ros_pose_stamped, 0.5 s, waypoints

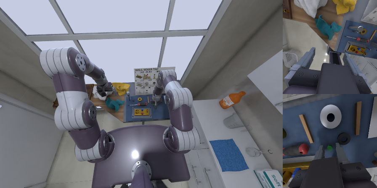R 433 -176 34, 1 1 -100, -2 -100 -1, 40. L 430 216 289, 0 0 -100, 0 -100 0, 94. Base. Camera 13 -6 920, 53 -5 -84, -9 -100 0
right_pose: {position: {x: 0.4333, y: -0.1759, z: 0.0343}, orientation: {x: -1.000, y: 0.009, z: -0.006, w: 0.003}}
right_gripper: {position: 0.0395}
left_pose: {position: {x: 0.4297, y: 0.2156, z: 0.2889}, orientation: {x: 1.000, y: 0.000, z: -0.002, w: 0.002}}
left_gripper: {position: 0.0940}
base: {forward: 0.0000, left: 0.0000, turn_left: 0.000}

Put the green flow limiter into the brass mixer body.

right_pose: {position: {x: 0.4336, y: -0.1758, z: 0.0343}, orientation: {x: -1.000, y: 0.009, z: -0.004, w: -0.001}}
right_gripper: {position: 0.0095}
left_pose: {position: {x: 0.4300, y: 0.2161, z: 0.2887}, orientation: {x: 1.000, y: 0.000, z: 0.000, w: 0.000}}
base: {forward: -0.0001, left: 0.0000, turn_left: 0.000}
